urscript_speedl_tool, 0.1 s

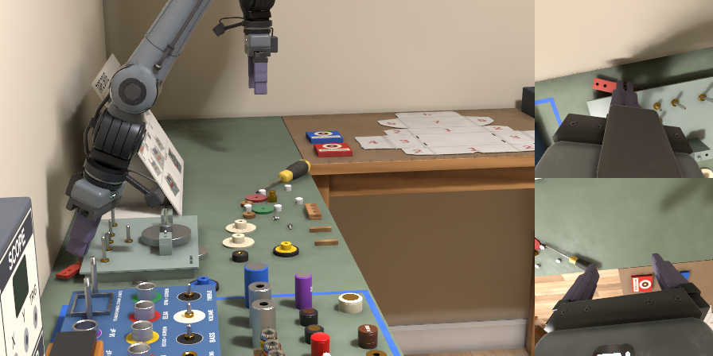R -28 346 2020, -1 100 -3, -14 3 99, 94. L -315 487 1336, -39 92 7, 27 4 96, 5. Base. Camera 526, 0 27 96, 100 2 0

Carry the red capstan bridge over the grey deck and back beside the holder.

speedl(in_tool([0.000, 0.000, 0.000, 0.00, 0.00, 0.00]), a=5) # right
rq_move(0) # right
speedl(in_tool([0.021, -0.031, 0.011, 0.25, -0.03, -0.58]), a=5) # left
rq_move(254) # left
set_base([0.000, 0.000, 0.00])
